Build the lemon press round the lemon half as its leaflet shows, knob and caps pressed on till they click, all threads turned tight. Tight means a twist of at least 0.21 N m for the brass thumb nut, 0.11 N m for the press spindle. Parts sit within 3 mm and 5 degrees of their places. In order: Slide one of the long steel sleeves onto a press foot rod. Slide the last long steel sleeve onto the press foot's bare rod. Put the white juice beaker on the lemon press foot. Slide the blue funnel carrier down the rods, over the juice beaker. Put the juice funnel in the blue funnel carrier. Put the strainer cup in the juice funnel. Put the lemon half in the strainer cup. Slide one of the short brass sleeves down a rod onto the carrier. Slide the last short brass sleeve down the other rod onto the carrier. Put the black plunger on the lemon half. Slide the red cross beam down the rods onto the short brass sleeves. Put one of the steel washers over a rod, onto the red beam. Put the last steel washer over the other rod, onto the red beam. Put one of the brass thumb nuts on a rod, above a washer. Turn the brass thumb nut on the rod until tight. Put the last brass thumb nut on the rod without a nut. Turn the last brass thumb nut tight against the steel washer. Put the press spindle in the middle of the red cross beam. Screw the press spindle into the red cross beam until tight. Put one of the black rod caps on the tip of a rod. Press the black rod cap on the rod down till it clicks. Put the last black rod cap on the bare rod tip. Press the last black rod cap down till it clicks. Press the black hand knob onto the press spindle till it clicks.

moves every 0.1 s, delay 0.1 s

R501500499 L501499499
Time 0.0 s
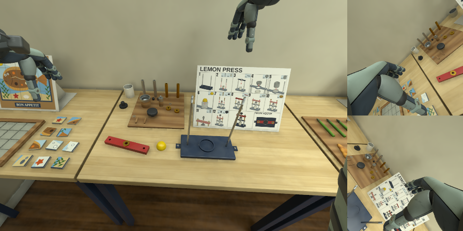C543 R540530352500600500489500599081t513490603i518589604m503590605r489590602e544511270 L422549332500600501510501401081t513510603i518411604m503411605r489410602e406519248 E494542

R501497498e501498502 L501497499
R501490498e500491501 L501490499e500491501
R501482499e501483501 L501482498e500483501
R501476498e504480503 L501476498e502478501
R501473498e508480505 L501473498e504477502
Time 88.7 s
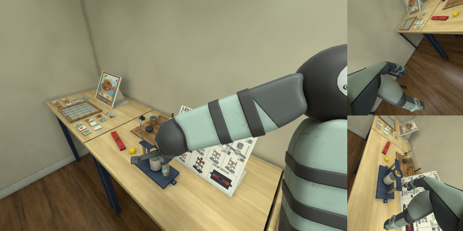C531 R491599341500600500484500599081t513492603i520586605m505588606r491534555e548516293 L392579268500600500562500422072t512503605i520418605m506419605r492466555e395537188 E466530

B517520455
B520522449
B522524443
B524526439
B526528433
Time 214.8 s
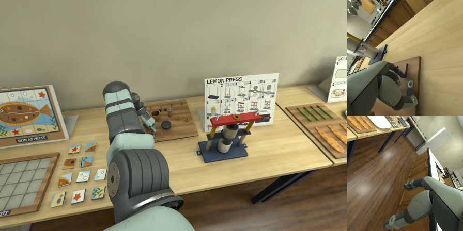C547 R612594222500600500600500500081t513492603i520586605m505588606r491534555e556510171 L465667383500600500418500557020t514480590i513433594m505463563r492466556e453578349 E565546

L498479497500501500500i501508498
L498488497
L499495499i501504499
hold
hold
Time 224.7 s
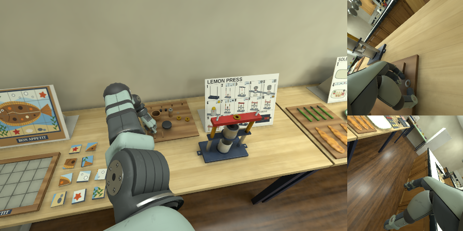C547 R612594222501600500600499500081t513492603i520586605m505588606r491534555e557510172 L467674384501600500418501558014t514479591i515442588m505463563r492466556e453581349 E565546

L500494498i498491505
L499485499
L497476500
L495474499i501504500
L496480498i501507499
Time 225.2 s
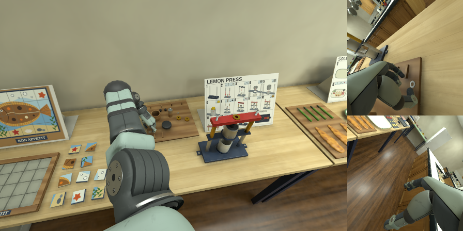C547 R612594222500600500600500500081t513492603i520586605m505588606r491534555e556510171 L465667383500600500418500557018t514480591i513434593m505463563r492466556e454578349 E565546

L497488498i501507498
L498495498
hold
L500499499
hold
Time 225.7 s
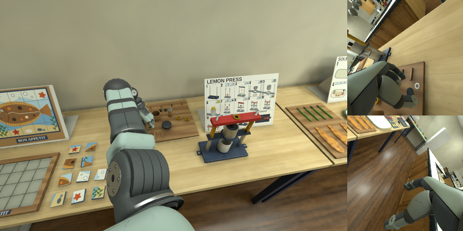C547 R612594222500600500600500500081t513492603i520586605m505588606r491534555e556510172 L465663384500600500418500557015t514479591i514441591m505463563r492466556e454578349 E565546

L499498499500503500500
L499498500500507500500
L499498501500511500500
L500497501500515500500
L501497500500517500500
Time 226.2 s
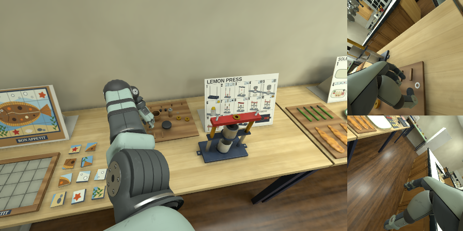C547 R612594222500600500600500500081t513492603i520586605m505588606r491534555e556510172 L465662384500600500426500567015t514479591i514441591m505463563r492466556e454578349 E565546

L502498498500517500500
L503499496500517500500
L505500494500517500500
L505501493500517500500
L505501493500517500500
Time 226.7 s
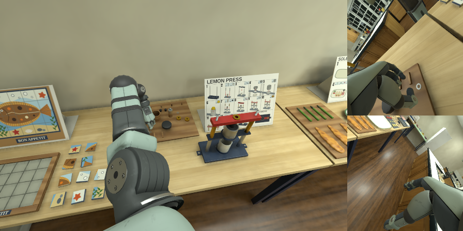C547 R612594222500600500600500500081t513492603i520586605m505588606r491534555e556510172 L467662383500600500452500588015t514479591i514441591m505463563r492466556e462575352 E565546

L505500494500517500500
L503500495500516500500
L500500497500516500500
L498499499500517500500
L496498500500516500500
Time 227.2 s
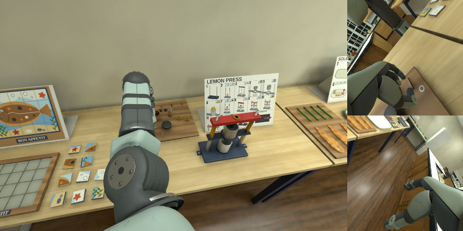C547 R612594222500600500600500500081t513492603i520586605m505588606r491534555e556510172 L468663381500600500483500599015t514479591i514441591m505463563r492466556e471574354 E565546

L495497500500513500500
L496497500501508500500
hold
L499499499500501500500
hold
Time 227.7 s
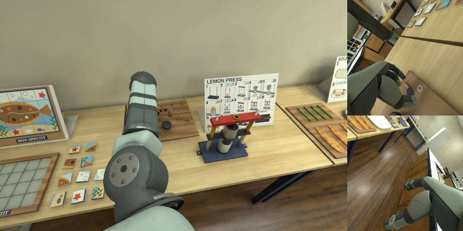C547 R612594222500600500600500500081t513492603i520586605m505588606r491534555e556510172 L467663382500600500500500600015t514479591i514441591m505463563r492466556e474574354 E565546

hold
L500506498
L500513498
L500519499500500501500
L501522499
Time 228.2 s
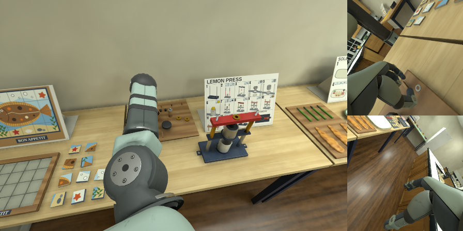C547 R612594222500600500600500500081t513492603i520586605m505588606r491534555e556510172 L467668382500600500500500600015t514479591i514441591m505463563r492466556e474579354 E565546

L500520499
L499514499
L499507498
hold
Lt500498500i500503501
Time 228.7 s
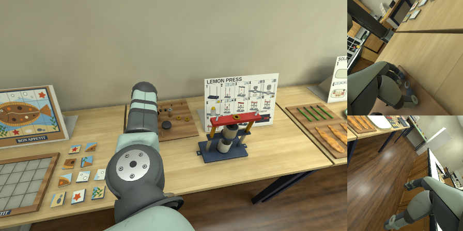C547 R612594222500600500600500500081t513492603i520586605m505588606r491534555e556510172 L467675382499600500500500600015t514480590i514441591m505463563r492466556e474584354 E565546

Lt500497500i500504501
hold
Lt500497500i500504501
Lt500497500i500504501
Li500504501
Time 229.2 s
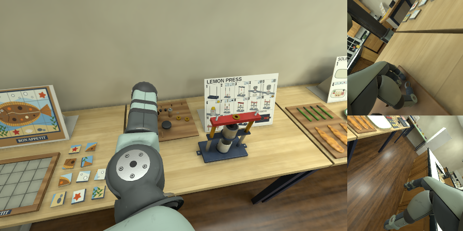C547 R612594222500600500600500500081t513492603i520586605m505588606r491534555e556510172 L467675382499600500500500600009t514476590i515446591m505463563r492466556e474584354 E565546

Lt500497500i500504501
Lt500497500i500504500
Lt500497500i500504500
Lt500497500i500504501
Lt500500499i500502499m500500499
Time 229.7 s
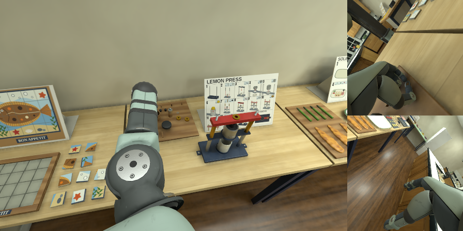C547 R612594222500600500600500500081t513492603i520586605m505588606r491534555e556510172 L467675382499600500500500600005t514474591i515450591m505463563r492466556e474584354 E565546

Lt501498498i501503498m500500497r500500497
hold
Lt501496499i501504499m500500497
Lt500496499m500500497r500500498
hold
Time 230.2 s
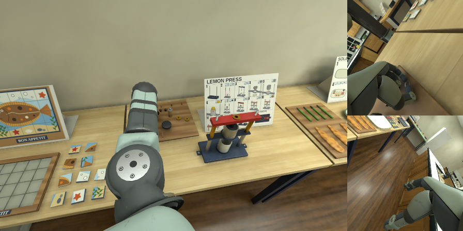C547 R612594222500600500600500500081t513492603i520586605m505588606r491534555e556510172 L467675382499600500500500600005t515474590i516450591m505463559r492466552e473584354 E565546

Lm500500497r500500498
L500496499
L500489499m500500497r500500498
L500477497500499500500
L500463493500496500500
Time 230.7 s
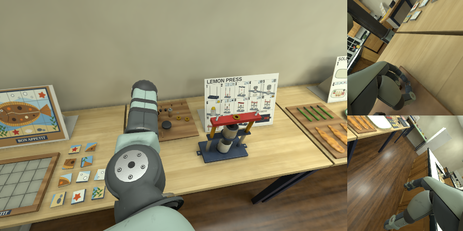C547 R612594222500600500600500500081t513492603i520586605m505588606r491534555e556510171 L467668382499600500498500600003t514473590i516451591m505463555r492466550e474580354 E565546

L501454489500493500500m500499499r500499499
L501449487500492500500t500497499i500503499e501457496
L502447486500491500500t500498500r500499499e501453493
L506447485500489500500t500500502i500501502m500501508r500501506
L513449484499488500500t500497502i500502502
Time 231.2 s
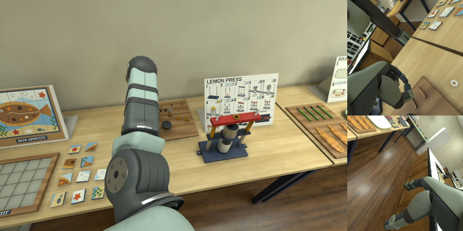C547 R612594222500600500600500500081t513492603i520586605m505588606r491534555e556510172 L468643376499600501483499598000t515469589i516455590m505463555r492465550e476555351 E565546

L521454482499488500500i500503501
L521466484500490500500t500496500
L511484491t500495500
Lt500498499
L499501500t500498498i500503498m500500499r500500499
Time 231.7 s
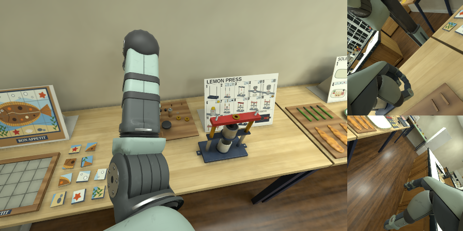C547 R612594222500600500600500500081t513492603i520586605m505588606r491534555e556510172 L476628371499600501470499595000t514466591i516456592m505464562r492466555e478542346 E565546

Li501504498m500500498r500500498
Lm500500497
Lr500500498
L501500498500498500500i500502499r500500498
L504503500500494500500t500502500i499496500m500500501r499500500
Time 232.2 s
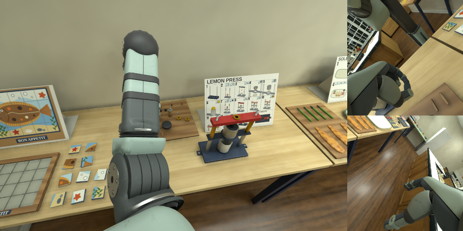C547 R612594222500600500600500500081t513492603i520586605m505588606r491534555e556510172 L476629371499600500467500594000t514467590i516458591m505464559r492466552e478542346 E565546

L508507503500489500500t500509502i498488501m500500502r500500502
L511509504501485500500t500513502i498484500r500500503
L513510505501483500500t500511500m500500502r500500503
L514511504500482500500m500500502
L514511504500482499500
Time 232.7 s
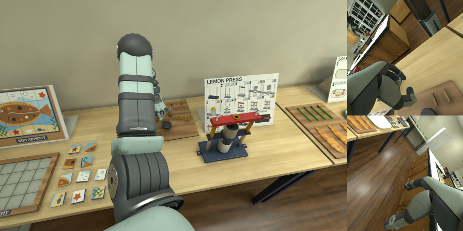C547 R612594222500600500600500500081t513492603i520586605m505588606r491534555e556510172 L483635374499600500440500580014t514479590i514442591m505464562r492466556e473544347 E565546

L513510505501482499500
L512509506501482500500
L512509506501482500500
L512509506501482500500
L512508507500483500500
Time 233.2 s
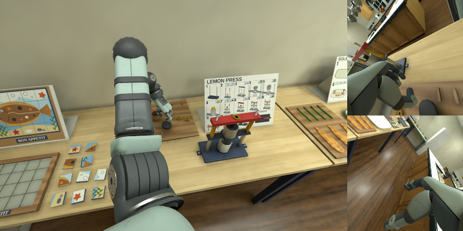C547 R612594222500600500600500500081t513492603i520586605m505588606r491534555e556510172 L490640378499600500418499558014t514479590i514441591m505464562r491466556e471546347 E565546

L512508508500483500500
L511507508501482500500
L511506508501482499500e502502501
L510505509501482499500e503503502
L510505510501482500500e501502501
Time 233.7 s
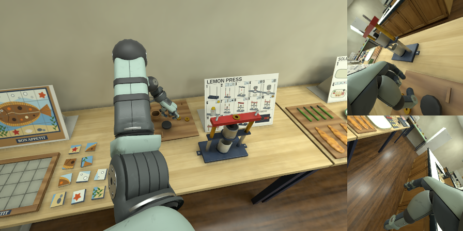C547 R612594222500600500600500500081t513492603i520586605m505588606r491534555e556510172 L496644383500600500404500527014t514480590i514441591m505464562r491466556e471548348 E565546

L510505510501482500500
L510504510501482500500
L509504510500482500500
L508504511500482499500
L507504511501483500500e505502502
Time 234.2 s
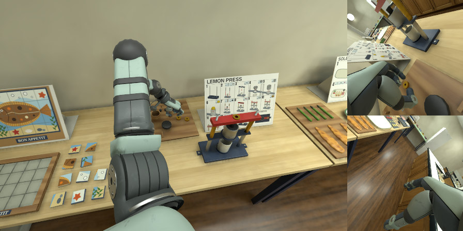C547 R612594222500600500600500500081t513492603i520586605m505588606r491534555e556510172 L502648391500600499401500489014t514480590i514441591m505464562r491466556e470548348 E565546

L507504511501483500500e509501502
L506504512501482500500e506501501
L505503512501482500500e503501501
L504503511501482500500
L504503512500482500500
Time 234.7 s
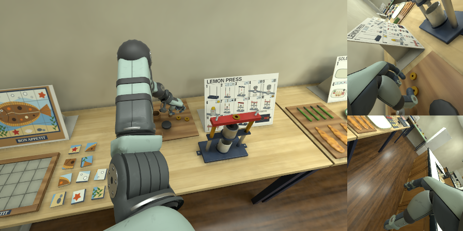C547 R612594222500600500600500500081t513492603i520586605m505588606r491534555e556510172 L505650397499600500409500459014t514480590i514441591m505464562r491466556e473548348 E565546

L503503512500482500500
L502503513501482500500
L501503513501482500500
L501503512501483499500
L501503512501483500500
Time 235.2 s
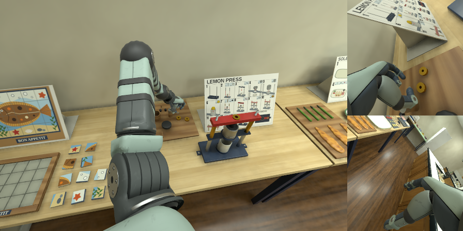C547 R612594222500600500600500500081t513492603i520586605m505588606r491534555e556510172 L507653405500600500428500430014t514480590i514441591m505464562r491466556e475549349 E565546

L500503513500482500500
L500502513500482500500
L500502513501482500500
L500502513501482500500
L499503513501482500500
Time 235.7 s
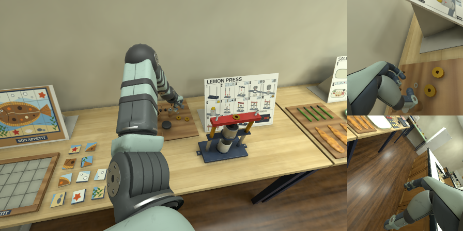C547 R612594222500600500600500500081t513492603i520586605m505588606r491534555e556510172 L507655413500600500457500410014t514480590i514441591m505464562r491466556e478552350 E565546

L499503513501482500500
L500504513500482500500
L500506513500483500500
L500509511501485500500
L499512505501491500500
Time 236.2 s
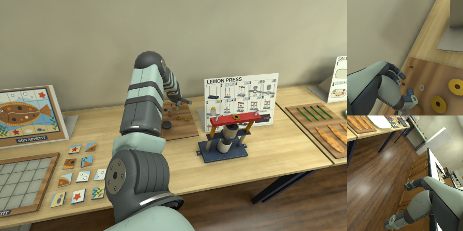C547 R611594222500600500600500500081t513492603i520586605m505588606r491534555e556510172 L507659421500600500490500401014t514480590i514441591m505464562r491466556e483559352 E565546

L499512501500497500500
L499506499
hold
hold
hold
hold
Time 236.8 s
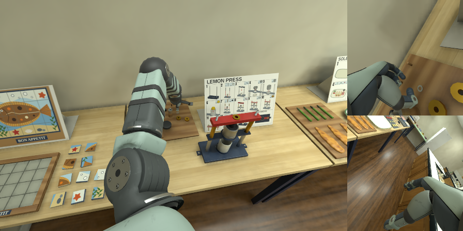C547 R611594222500600500600500500081t513492603i520586605m505588606r491534555e556510172 L507662421500600500491500400014t514480590i514441591m505464562r491466556e484562353 E565546

L500499499
L500499500
L500498500
L500498499
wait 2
L499506498
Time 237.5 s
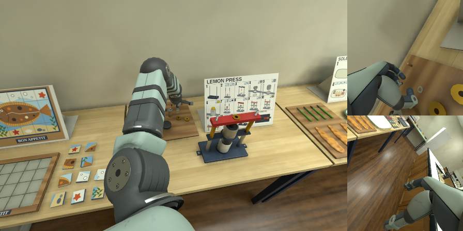C547 R611594222500600500600500500081t513492603i520586605m505588606r491534555e556510172 L507662422500600500491500400014t514480590i514441591m505464562r491466556e485562353 E565546

L498513498
L497519498
L498523498
L498521498
L499514499
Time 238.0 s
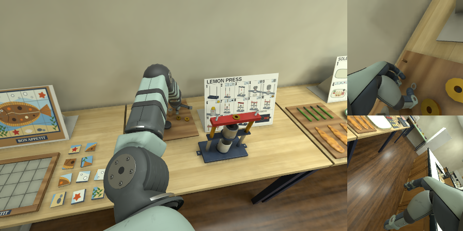C547 R611594222500600500600500500081t513492603i520586605m505588606r491534555e556510172 L507672421500600500491500400014t514480590i514441591m505464562r491466556e487571354 E565546

L500506498501500500500
L500501498
hold
Lt500499501i500501501
Lt500496501i500504501
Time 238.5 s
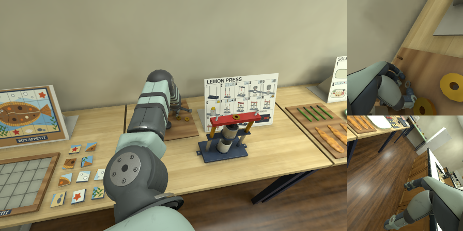C547 R612594222500600500600500500081t513492603i520586605m505588606r491534555e556510172 L507675422500600501491501400014t514479590i514442591m505464562r491466556e488573354 E565546

hold
Lt500496500i500504501
L499501498i501505501
hold
Lt500498500i500505500
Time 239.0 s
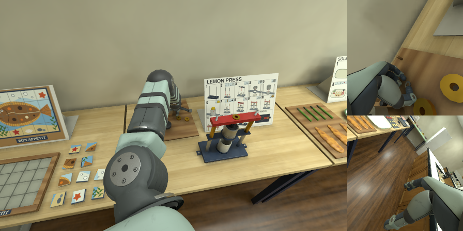C547 R612594222500600500600500500081t513492603i520586605m505588606r491534555e556510172 L507675422500600501491501400007t514475590i515447591m505464562r491466556e488573354 E565546

Lt500498500i500505500
Lt500498500
Lt500501500i500500501
Lt500499499i500502499m500500499r500500499
Lt501498498i501503498m500500497r500500497
hold
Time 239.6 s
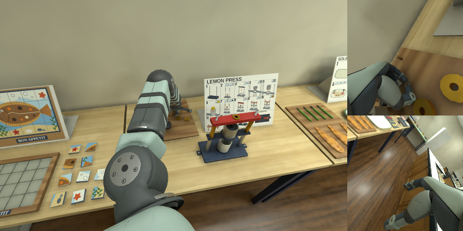C547 R611594222500600500600500500081t513492603i520586605m505588606r491534555e556510172 L507675422500600501491501400005t514474590i515450591m505464562r491466555e488573354 E565546

Lt501497499m500500497
Li500504499m500500497r500500498
Lr500500498
Lm500500497r500500498
L499500498
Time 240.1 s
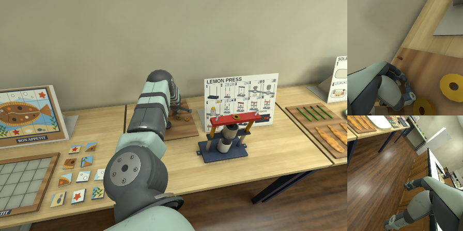C547 R611594222500600500600500500081t513492603i520586605m505588606r491534555e556510172 L507675422500600501491501400005t514474590i515450591m505464557r492466551e488573354 E565546

L499497498m500500498r500500498
L499493498
L499490499
L499489498m500499499r500499499
L499486498
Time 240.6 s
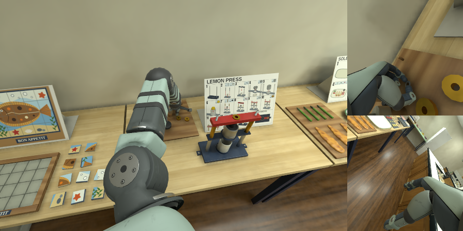C547 R611594222500600500600500500081t513492603i520586605m505588606r491534555e556510171 L507672421500600500491500400005t515474590i515450591m505464555r492466549e487569354 E565546

L500482498
L503473495500499500500e493479497
L507463492500498500500e492470494
L509455489500498500500
L510451487500498500500
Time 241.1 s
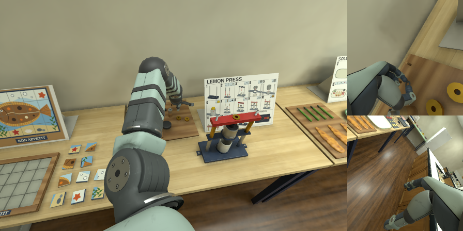C547 R612594222500600500600500500081t513492603i520586605m505588606r491534555e556510171 L509655418500600501493501400005t515474590i515450591m505463554r491465549e483555351 E565546

L512451485499497500500
L514452484499497501500
L518455481500498501500
L522459478500497500500
L527464475500497500500r500499499
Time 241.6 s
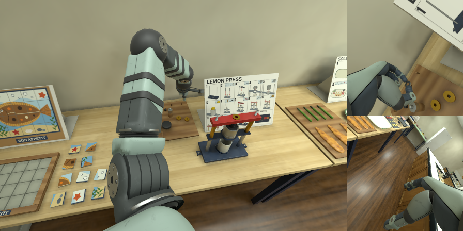C547 R612594222500600500600500500081t513492603i520586605m505588606r491534555e556510172 L518630409500600501498501400005t515474590i515450591m505463554r491465549e485536342 E565546

L531469472500497500500t500497499
L534474469499497500500t500498499i501502499m500500501r500500501
L536479468499497500500
L536481468500497500500m500500502r500501502
L537482468500498500500i500502499
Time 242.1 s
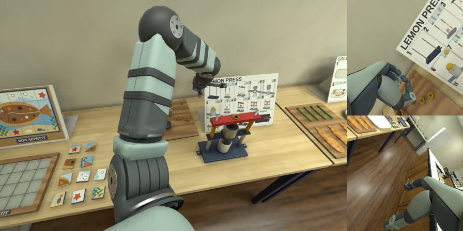C547 R611594222500600500600500500081t513492603i520586605m505588606r491534555e556510172 L535617395500600500503500400005t514474590i516450591m505463555r492465549e496526332 E565546

L537482468500498500500
L537482467500497500500
L536482467500497500500
L537482468500497500500
L537483468
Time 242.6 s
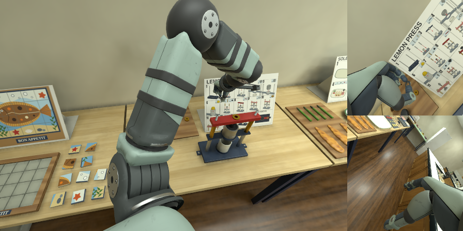C547 R611594222500600500600500500081t513492603i520586605m505588606r491534555e555510172 L555607377500600501509501400005t514474590i515450591m505463556r492465550e511522320 E565546

L537483468499498500500
L536482469499497500500
L536484470500497500500
L535495477500497500500
L531507486500496499500
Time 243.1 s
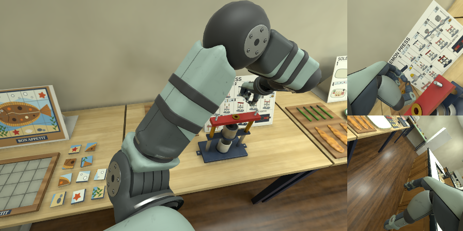C547 R611594222500600500600500500081t513492603i520586605m505588606r491534555e555510172 L578599360499600500515500401005t514474590i515450591m505463556r492465550e526524307 E565546

L519513494
L506514498
L499508500
hold
hold
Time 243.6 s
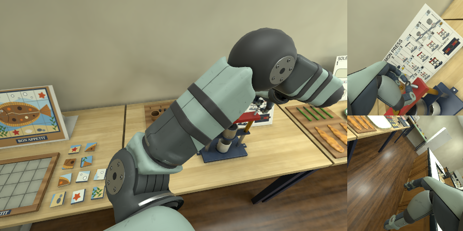C547 R611594222500600500600500500081t513492603i520586605m505588606r491534555e555510172 L583604358500600500517500401005t514474590i515450591m505463556r492465550e531529306 E565546

hold
hold
hold
L498500501
R498499500
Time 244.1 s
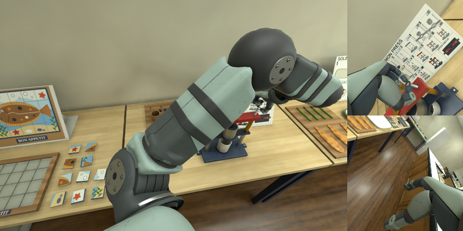C547 R611594222500600500600500500081t513492603i520586605m505588606r491534555e555510172 L583605359500600500517500401005t514474590i515450591m505463556r492465550e531529306 E565546

L498500500
hold
hold
hold
L498501500501500501500
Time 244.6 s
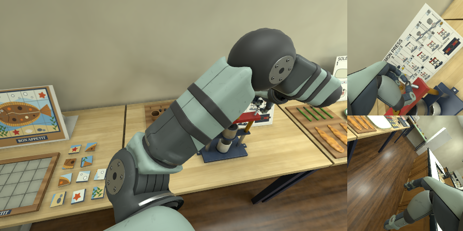C547 R611594222500600500600500500081t513492603i520586605m505588606r491534555e555510172 L583605359500600500517500401005t514474590i515450591m505463556r492465550e531529307 E565546

L498502501502500502500t499499500m500500501r500500501
L498502501
L498502500
Lt500498499i500503499
hold
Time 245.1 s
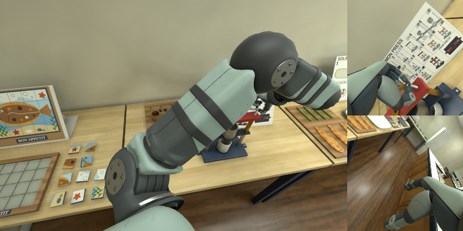C547 R611594222500600500600500500081t513492603i520586605m505588606r491534555e555510172 L583606359498600502517502402004t514474590i515452591m505463557r491465551e532530306 E565546

Lt501498499i500502500
Lt501499501i500499502m500501505r500501505
Lt501496501i500503502
Lt500496501i500504501
L499499499t500495500r500500501
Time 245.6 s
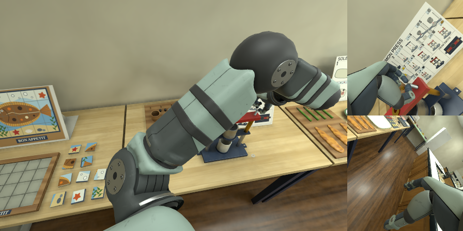C547 R611594222500600500600500500081t513492603i520586605m505588606r491534555e555510172 L583606359498600502517502401000t514469591i516456592m506464562r492466556e532530306 E565546

Lt500495500i501503499
Lt500496500
Lt500496500
Lt500499499i500502499
L499496499t500498498i500504498m500500498r500500498
L499489499
